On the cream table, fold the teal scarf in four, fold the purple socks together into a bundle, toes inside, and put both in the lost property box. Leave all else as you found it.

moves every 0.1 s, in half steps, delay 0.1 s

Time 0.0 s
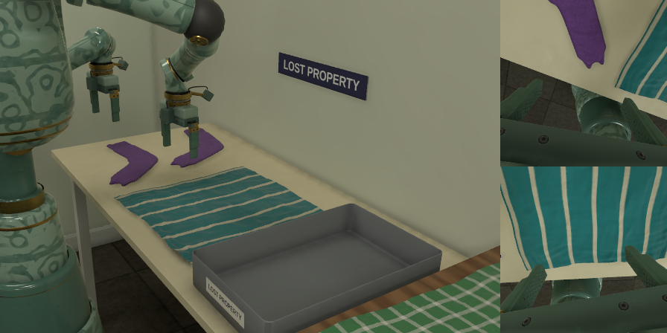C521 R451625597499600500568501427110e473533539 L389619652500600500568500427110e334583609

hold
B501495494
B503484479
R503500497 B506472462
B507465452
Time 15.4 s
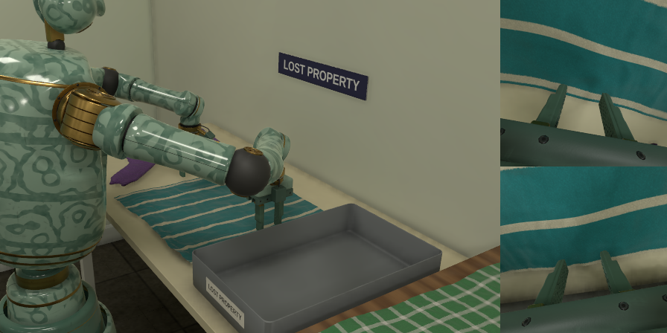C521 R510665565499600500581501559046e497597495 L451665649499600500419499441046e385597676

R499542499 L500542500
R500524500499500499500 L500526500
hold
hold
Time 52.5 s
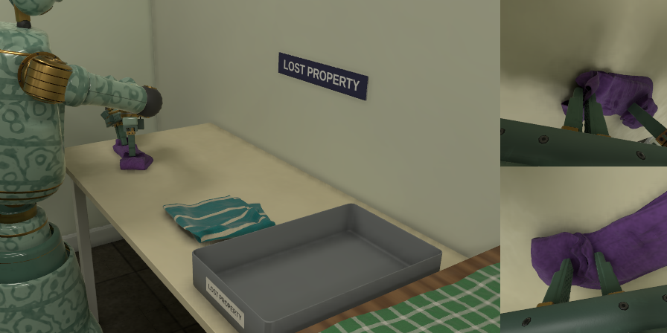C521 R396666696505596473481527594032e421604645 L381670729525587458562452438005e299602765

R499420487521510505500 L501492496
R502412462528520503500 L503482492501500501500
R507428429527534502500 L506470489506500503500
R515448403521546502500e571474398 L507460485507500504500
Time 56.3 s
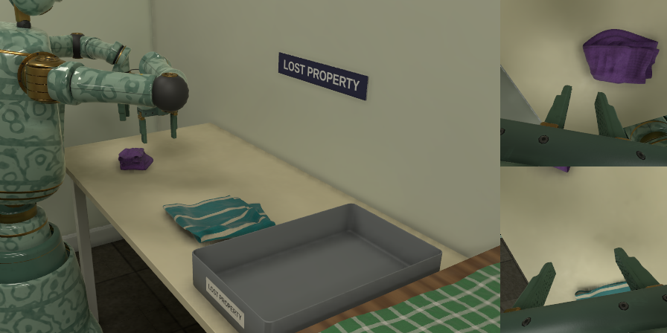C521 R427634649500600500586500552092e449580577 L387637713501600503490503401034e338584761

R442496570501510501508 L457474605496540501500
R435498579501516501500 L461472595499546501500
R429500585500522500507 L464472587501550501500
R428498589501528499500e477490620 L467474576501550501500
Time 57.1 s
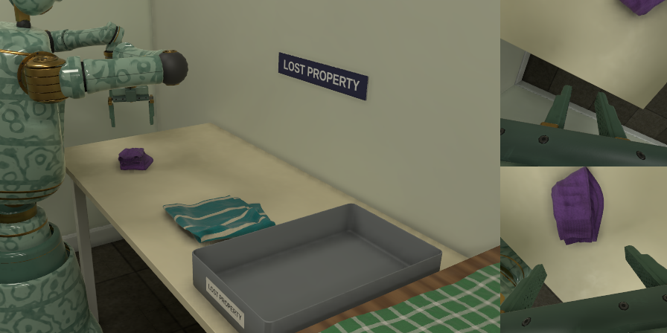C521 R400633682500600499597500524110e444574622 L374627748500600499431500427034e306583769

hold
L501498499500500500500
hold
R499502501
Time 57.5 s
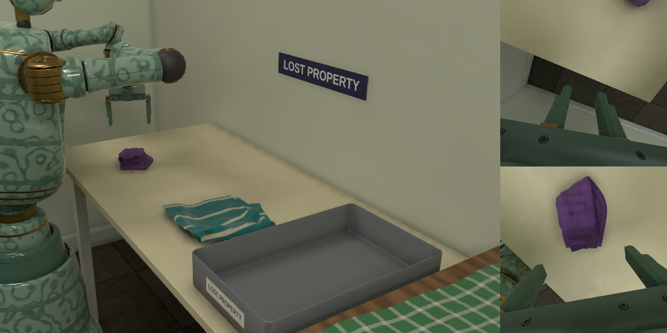C521 R398634684500600500598500520110e442573626 L374627749500600500428500431034e304583769

R497522508
R497550520
R495576530
R495592532
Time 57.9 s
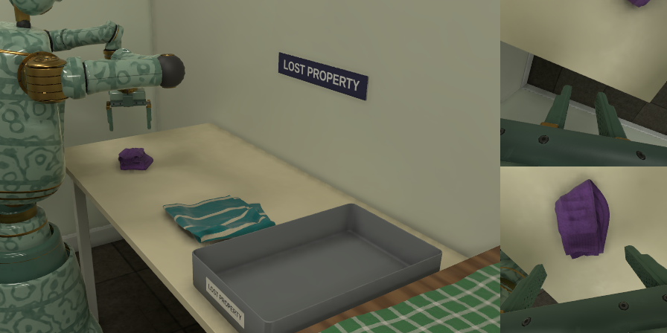C521 R398641687500600500598500520110e441578628 L373627749500600500428500431034e304583769

R494592525e480576517
R495582515
R500568506
R499558501
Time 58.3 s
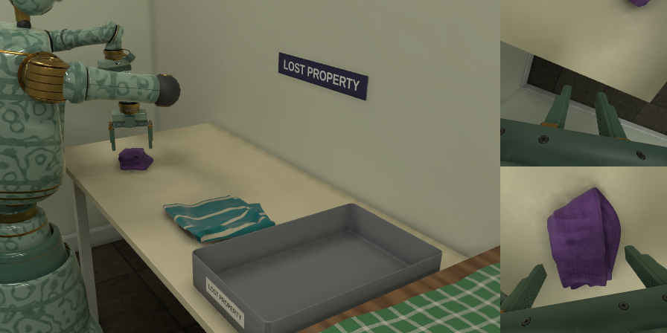C521 R397660692500600500598500520110e437592632 L373627749500600500428500431034e304583769

R499550499
R499542499
R500524500
hold
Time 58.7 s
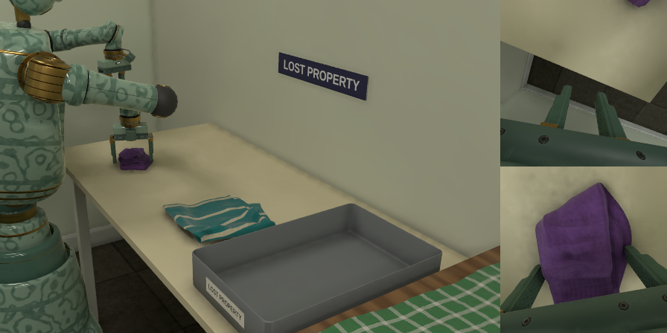C521 R397670692500600500598500520110e434600631 L373627749500600500428500431034e304583769

R500500500500500500500
R499498499500500500463
hold
hold
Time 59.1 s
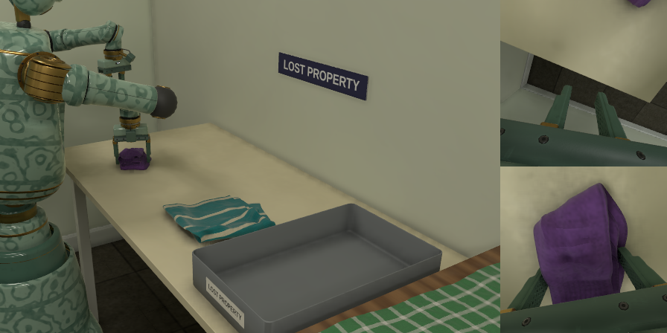C521 R397670692500600500598500520077e434601631 L373627749500600500428500431034e304583769

hold
R501500499500500500490
R501500499500500500490
R500500500500500500490
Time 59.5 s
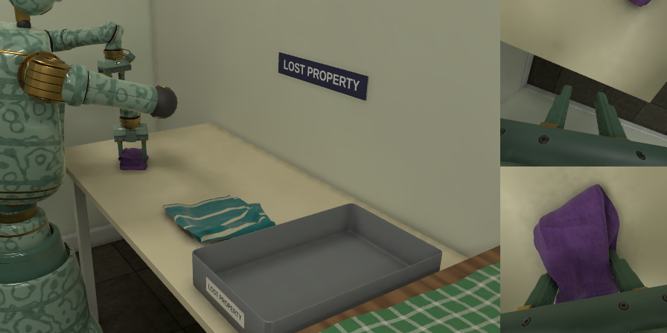C521 R397671692500600500598500520063e434601631 L373627749500600500428500431034e304583769

R499498499500500500490
R499498499500500500490
R500500500500500500490
R500500500500500500492
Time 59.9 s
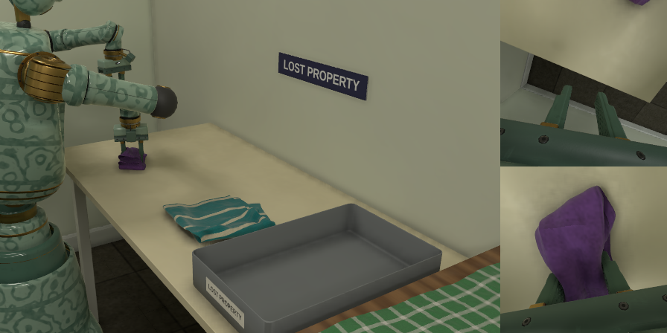C521 R397670692500600500598500520043e434601631 L373627749500600500428500431034e304583769

hold
R499498499500500500490
R499500499500500500490
R500500500500500500490
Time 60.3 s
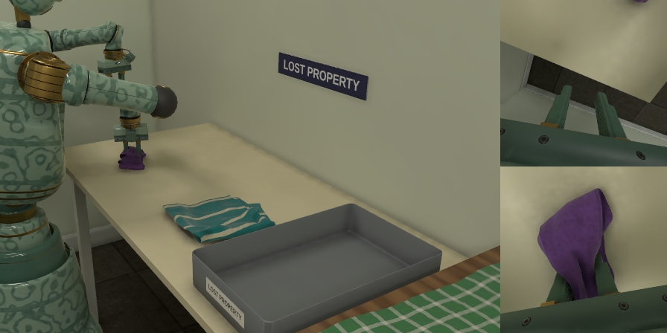C521 R397670692500600500598500520026e434601631 L373627749500600500428500431034e304583769

R500500500500500500490
R500500500500500500491
R499500499500500500491
R499500499500500500494
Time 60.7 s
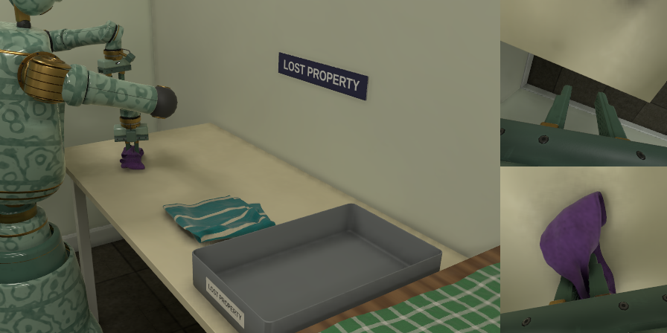C521 R397670692500600500598500520013e434601631 L373627749500600500428500431034e304583769

R500500500500500500494
R500500500500500500494
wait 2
R501468499
R506434494
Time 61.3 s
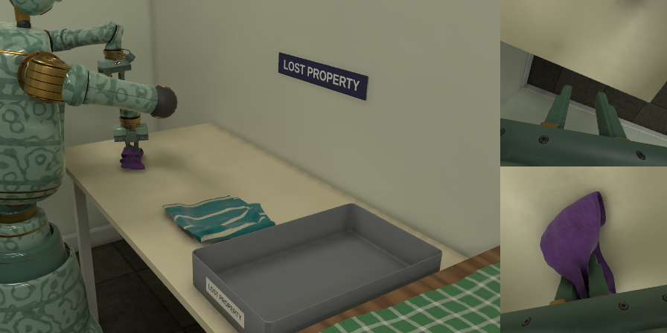C521 R397670692500600500598500520013e434601631 L373627749500600500428500431034e304583769

R516406490500502500500 L499498499
R529390486499506501500 L496498499500500500503
R550390480499516501500 L489492497500502500500
R568400476499526501500 L480488494500504500504
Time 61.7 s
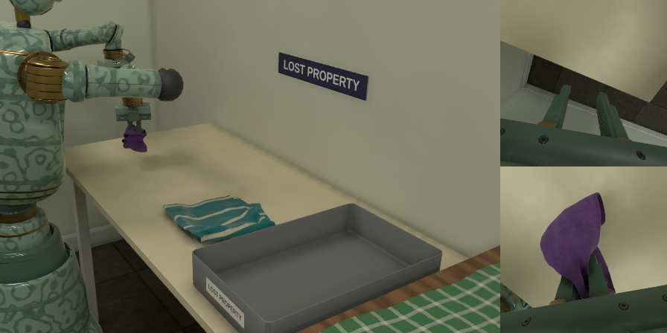C521 R402649690500600501598500517013e439587629 L373627749500600500428500431037e304583769

R584412472499540501500e529438441 L472482491500506500500
R594424471499550501500 L466478491500506500505
R602438471500556500500 L461476491500508500500
R609448470499562499500 L458474491500508500505
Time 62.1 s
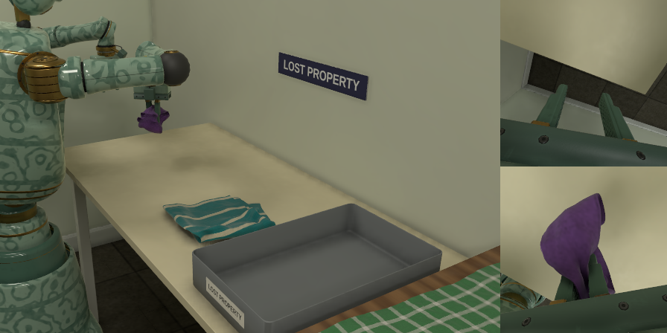C521 R421631684500600501599500487012e445573617 L367623748501600500425500434046e299581769

R612458470499566499500 L456472489501508501500
R617466468500568500500 L455472488500510503506
R618476467500570500500 L455472488499510501500
R615482470499568499500 L454472489500508500503
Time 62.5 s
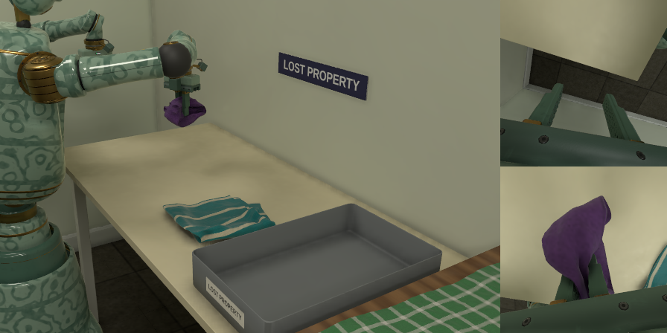C521 R446623677499600500582501443012e448566606 L357617746500600500420500440057e291578768

R600490474500560497500 L459476489500508500500
R578494477500548497500 L468480492499506501500
R543498487500528497500 L483488497
R513500496
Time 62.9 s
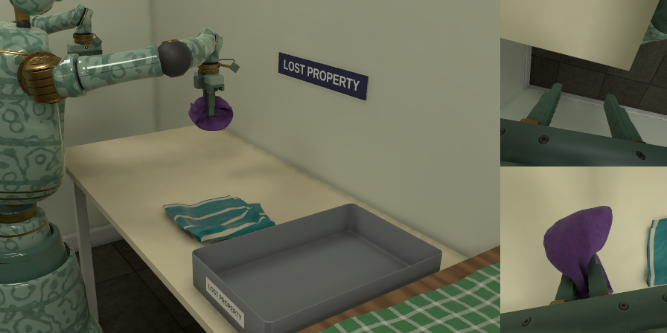C521 R465621672500600500553500416012e448564602 L349612744500600500417500444060e283575766

R500500500500502500500
L499500499
hold
R499500499500504500500
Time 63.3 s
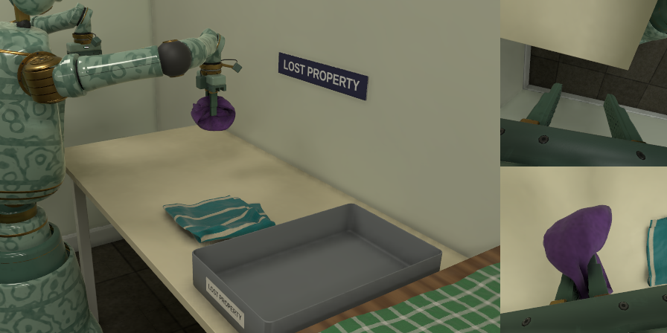C521 R466621672500600500553500415012e448564601 L349612744500600500417500444060e282575766

hold
hold
R500498500
B500498500
B500494500
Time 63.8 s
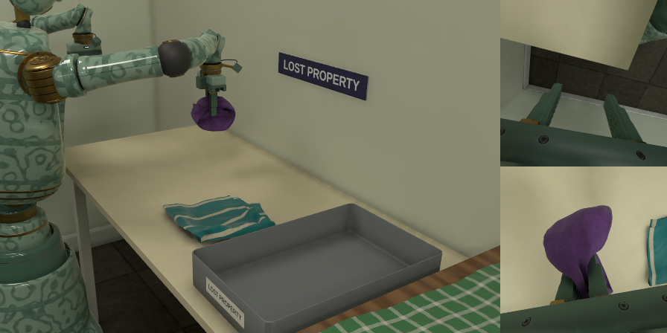C521 R466621672500600500552500414012e448564601 L349612744500600500417500443060e282575766

B499488500
B499482500
B499476500
B498472500
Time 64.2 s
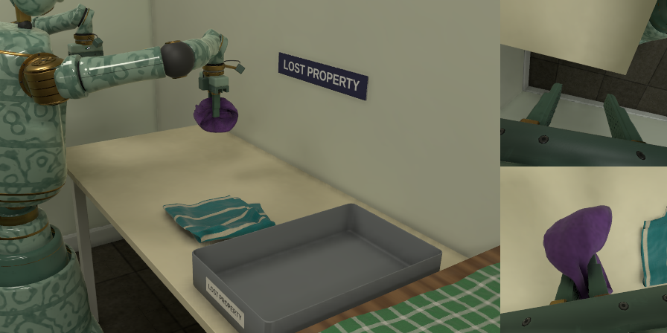C521 R469621667500600500552500415012e451564597 L352612739500600500417500444060e285575762

B498467500
B498462500
B498457500
B497454500
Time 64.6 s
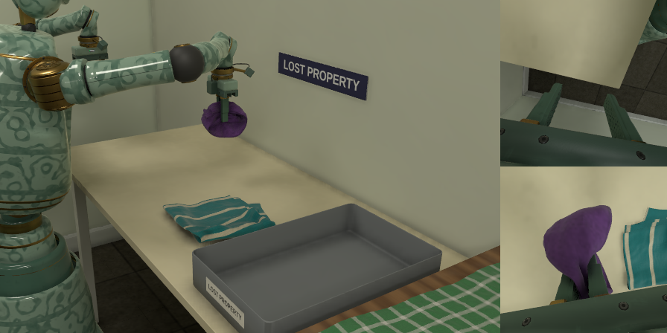C521 R477621654500600500552500415012e458564585 L360612726500600499417500443060e292575750

B497450500
B497446500
B497443499
B497441499
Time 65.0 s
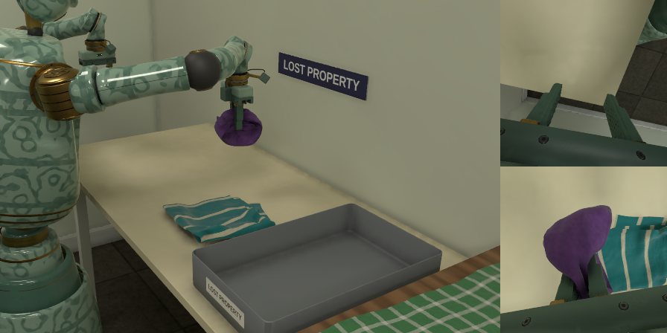C521 R489621635500600500552500415012e469564567 L372612706500600500417500444060e303575731

B497439500
B496436500
B496435500
B496434500
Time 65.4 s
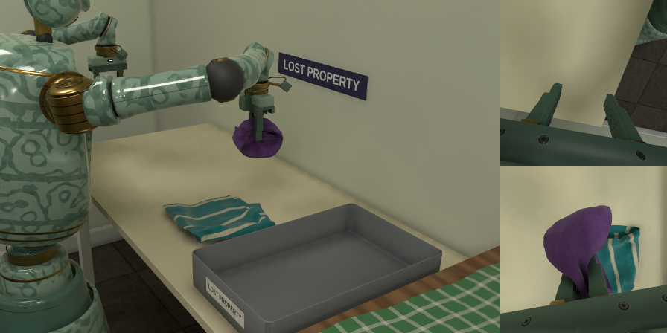C521 R503621611500600500552500414012e483564544 L386612683500600500417500444060e317575708

B496434500
B496435499
B497435499
B497435500
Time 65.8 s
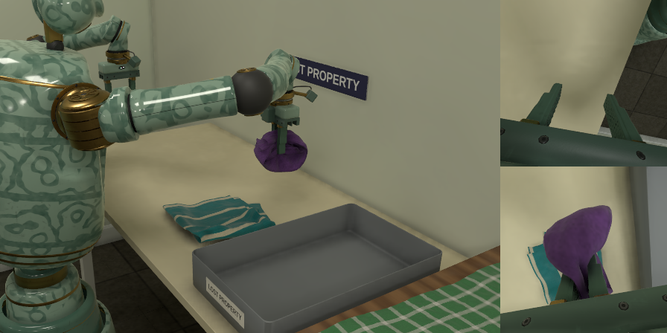C521 R517621586500600500552500414012e498564519 L401612658500600500417500444060e332575684

B496437500
B496439500
B497442500
B497445500
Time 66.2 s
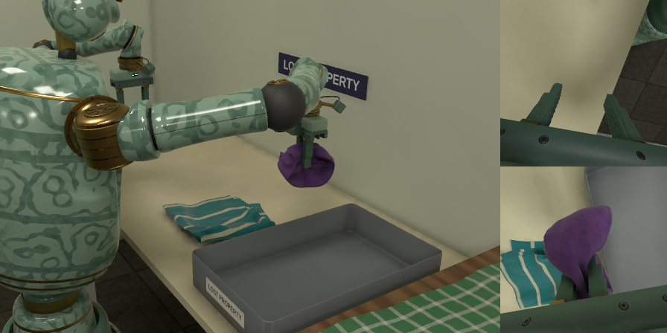C521 R531621562500600500552500414012e512564495 L415612634500600500417500444060e347575660

B497447499
B497451499
B498455500
B498460500
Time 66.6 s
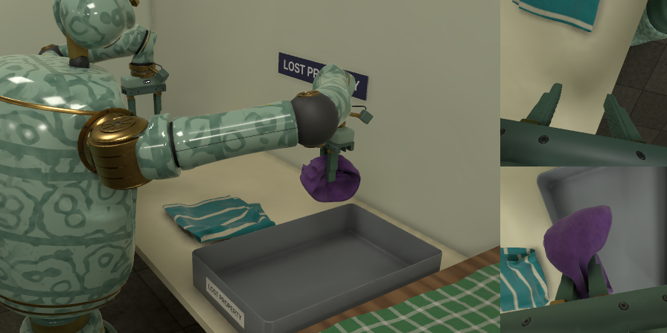C521 R543621543500600500552500414012e524564475 L427612615500600500417500444060e359575640

B498464500
B498469500
B498474500
B499479500
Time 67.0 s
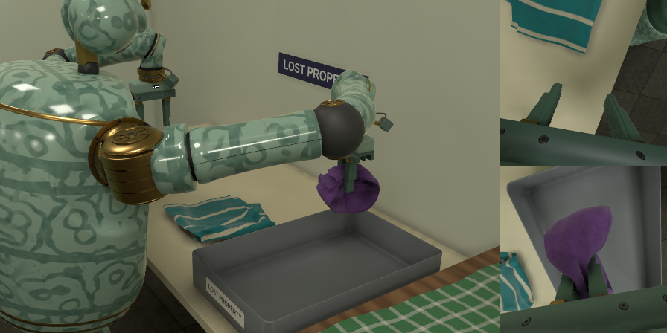C521 R551621530500600500552500414012e532564461 L434612602500600500417500444060e367575626

B499484500
B500490500
hold
hold
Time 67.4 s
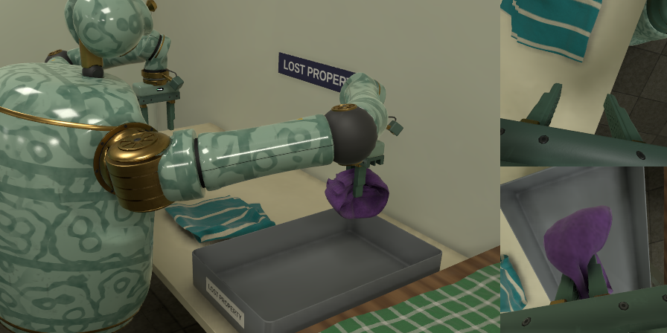C521 R554621525500600500552500414012e536564455 L438612597500600500417500444060e371575620

hold
hold
hold
hold
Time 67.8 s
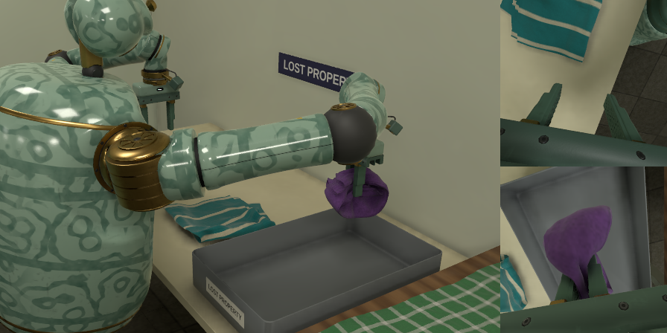C521 R554621525500600500552500414012e536564455 L437612597500600500417500444060e371575620

hold
hold
hold
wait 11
R503500503499482499500
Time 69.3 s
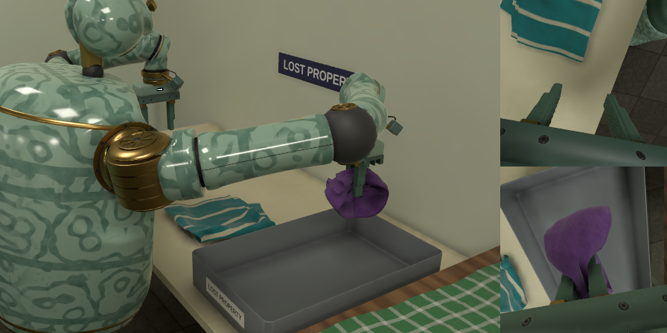C521 R554621525500600500552500414012e536564455 L437612597500600500417500444060e371575620

R508502506497458497500
R514506509497440497500
R520510512497428494500
R521518513497422494500
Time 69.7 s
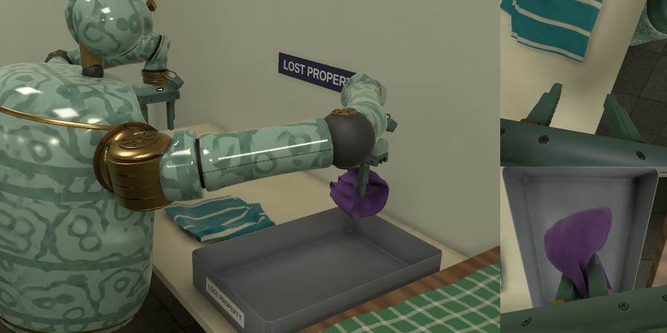C521 R556622527502600499578498437012e536566457 L437612597500600500417500444060e371575620

R520526515497420494500
R520536515499420493500
R522546515500418494500
R524562519501418496500
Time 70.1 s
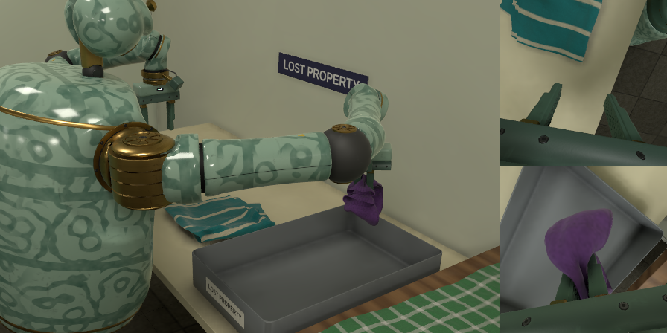C521 R561629530506600500599494491012e536574460 L437612597500600500417500444060e371575620

R525578520501420496500
R525598517501430496500
R522610515499444496500
R514602509499464496500
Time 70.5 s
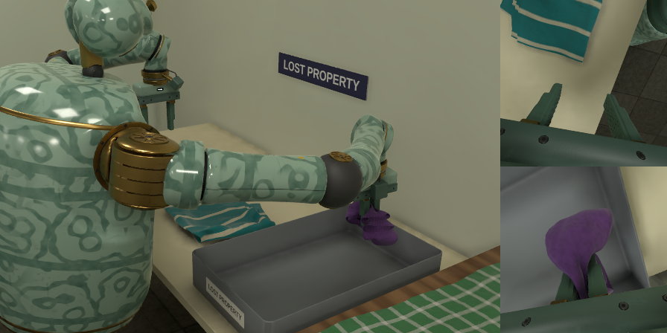C521 R567648534507600504590492543011e534587464 L437612597500600500417500444060e371575620

R506584506500482497500
R501568501
R500554500501494499526
R499530499
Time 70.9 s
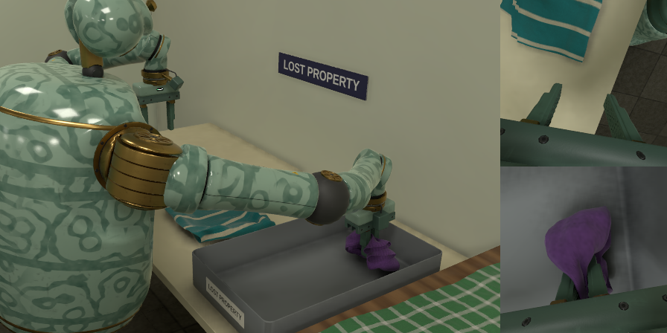C521 R568665535507600505584491553015e530598469 L437612597500600500417500444060e371575620

R499508499500498500540
R500496500500500500538
hold
hold
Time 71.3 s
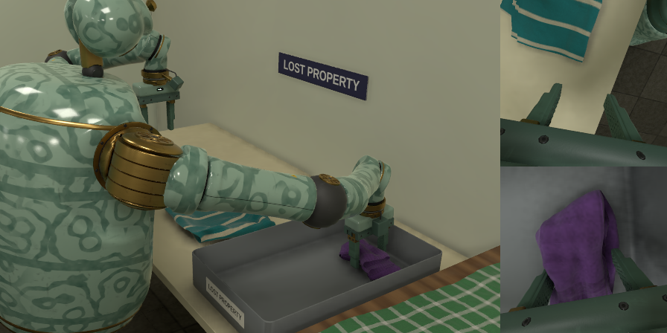C521 R568668535507600505583491555075e529600470 L437612597500600500417500444060e371575620

hold
R499472499
R499442499e514466486
R500414500
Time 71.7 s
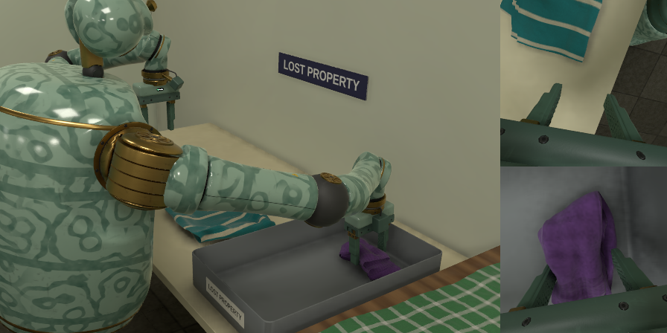C521 R568664535507600505583491555075e530599469 L437612597500600500417500444060e371575620

R496400499
R483398488499500501500
R465402475499500504500
R444418462497500506500
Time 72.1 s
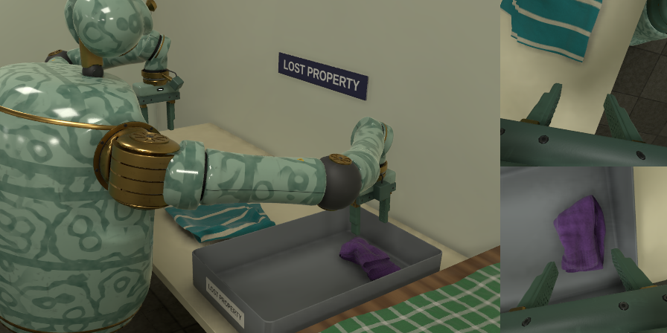C521 R565643534507600505583491555075e534589465 L437612598500600500417500444060e371575620

R427432451496500507500
R418448443494500508500
R415458443494500508500
R426472449494500508500
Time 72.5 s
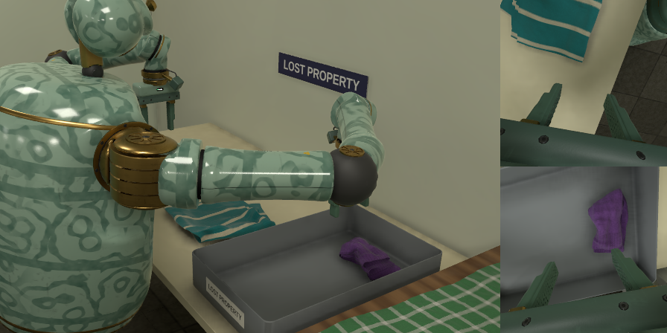C521 R550629523504600502583496555075e537580452 L437612597500600500417500444060e371575620

R443482461
R468492478
hold
R497500500
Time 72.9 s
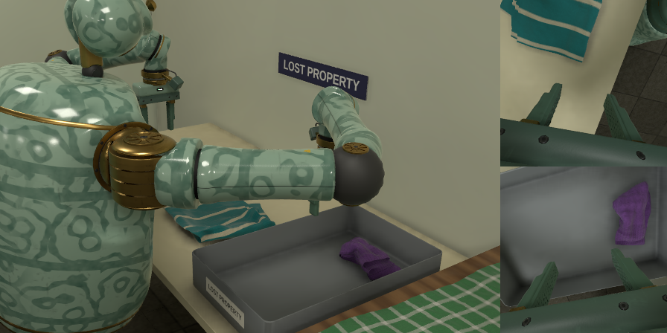C521 R540626516501600501583499555075e538576443 L437612597500600500417500444060e371575620

hold
R499500499499500501500
hold
R484498507
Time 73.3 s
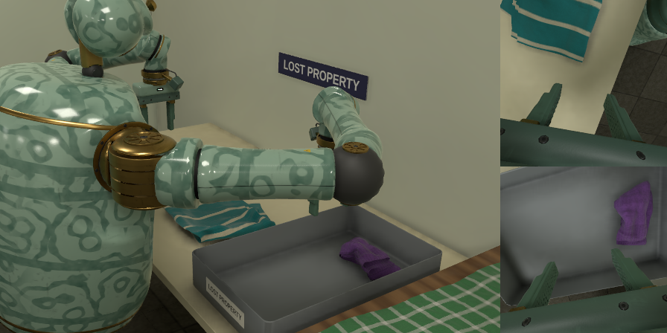C521 R540626516500600500583500555075e538576444 L437612597500600500417500444060e371575620

R461498520
R436498534500500500496
R413500545
R400500552
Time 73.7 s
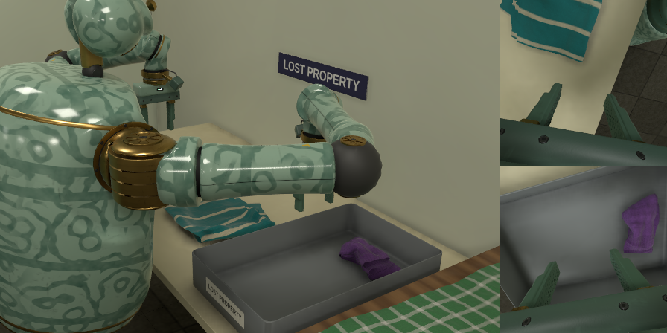C521 R530626522500600499584500555071e537575448 L437612597500600500417500444060e371575620

R397498555
R394498555501498501495
R394498555
R396500553
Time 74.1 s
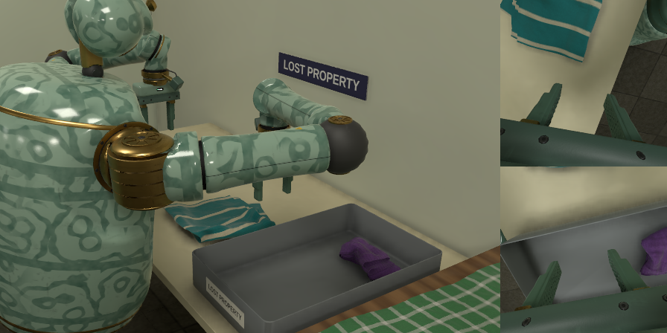C521 R508626533500600500583500556066e535572464 L437612597500600500417500444060e371575620

R397500555
R397498555501500501495
R397498555
R407498548
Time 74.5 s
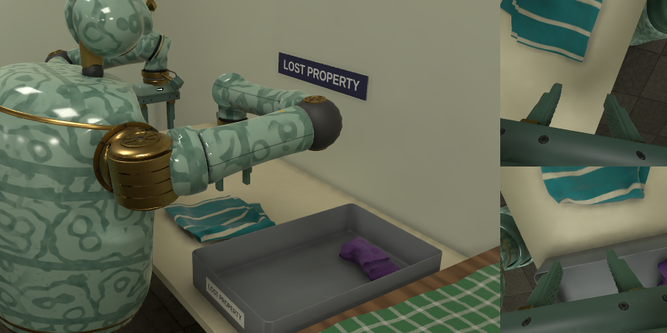C521 R485626545500600499583500556061e527568483 L437612597500600500417500444060e371575620

R424498540501498499500
R450498526
R479500509501500501500
hold
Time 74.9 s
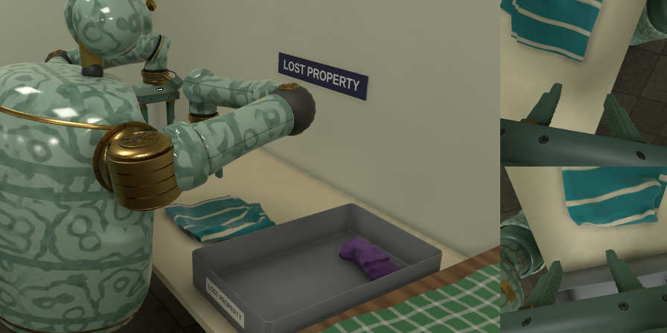C521 R471626553501600499583500556061e517566497 L437612598500600500417500444060e371575620

R501498499
R500498500
R497508503 L503514497500500500503
R494526506 L510540493
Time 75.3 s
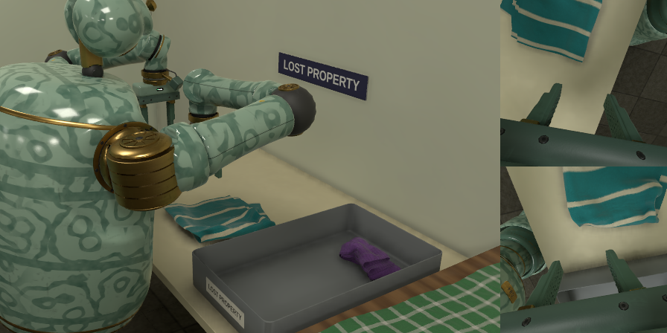C521 R471626553500600500583500556061e517566497 L437612597500600500417500444061e371575620

R491546511501500499505 L517568489501500499503
R487562515e487550518 L522592485503500497500
R484570515503498497503e484556518 L524606482503500497504
R484574515e481556518 L526610481
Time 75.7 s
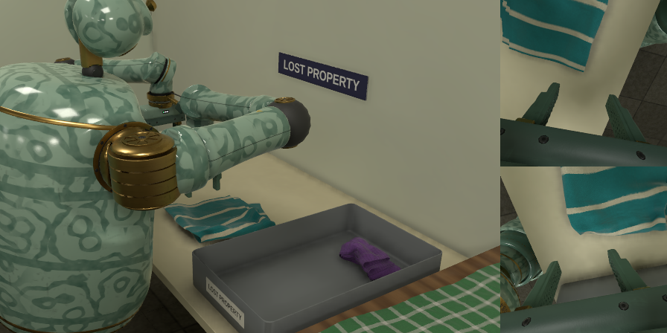C521 R469637556501600500583499556070e515573499 L441629595500600501417501444070e373580621

R484576515501500499503e480554517 L524608482501500496500
R486578514501500499500e477556514 L522610485
R488576511503500497500e480554508 L517602489501500496503
R493570507 L511590492
